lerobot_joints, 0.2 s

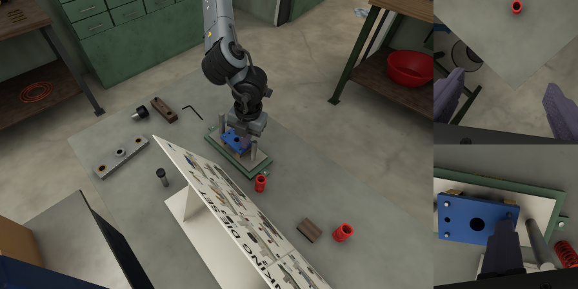R joints -29 42 -4 104 -58 -49 101, 208 -374 71, -1 0 -100, 41 91 0, 0. L joints 94 11 -115 97 -58 -3 -107, 452 -9 307, 8 -13 -99, -97 20 -11, 94. Torso joints 670. Base. Camera 643 -398 627, -60 -9 -79, -8 100 -5
{"right_j1.pos": -29.0, "right_j2.pos": 41.8, "right_j3.pos": -4.1, "right_j4.pos": 103.6, "right_j5.pos": -57.5, "right_j6.pos": -49.3, "right_j7.pos": 101.2, "right_grip.pos": 0, "left_j1.pos": 94.4, "left_j2.pos": 11.3, "left_j3.pos": -114.6, "left_j4.pos": 97.5, "left_j5.pos": -57.9, "left_j6.pos": -3.0, "left_j7.pos": -106.5, "left_grip.pos": 100, "t1.pos": 670.2, "forward.pos": 0.0, "left.pos": 0.0, "turn_left.pos": 0.0}

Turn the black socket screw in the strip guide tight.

{"right_j1.pos": -30.5, "right_j2.pos": 33.1, "right_j3.pos": 3.8, "right_j4.pos": 102.1, "right_j5.pos": -58.1, "right_j6.pos": -53.4, "right_j7.pos": 120.7, "right_grip.pos": 0, "left_j1.pos": 94.5, "left_j2.pos": 11.4, "left_j3.pos": -114.5, "left_j4.pos": 97.5, "left_j5.pos": -57.9, "left_j6.pos": -3.0, "left_j7.pos": -106.6, "left_grip.pos": 100, "t1.pos": 669.5, "forward.pos": 0.0, "left.pos": 0.0, "turn_left.pos": 0.0}
